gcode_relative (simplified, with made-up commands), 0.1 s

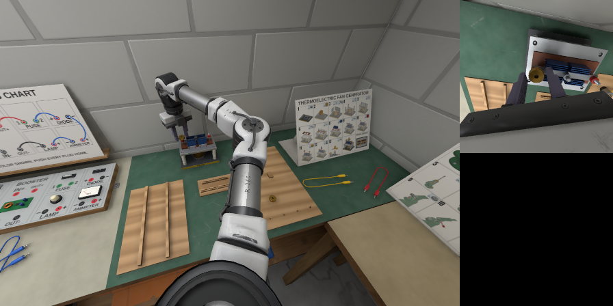R 859 107 139, 0 -1 -100, 50 -87 1, 35. Base. Camera 252 -13 591, 72 -11 -69, -15 -99 0

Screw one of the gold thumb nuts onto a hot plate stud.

G91 G1 X0.0 Y0.0 Z0.0 A0.0 B0.0 C0.0 S21.1
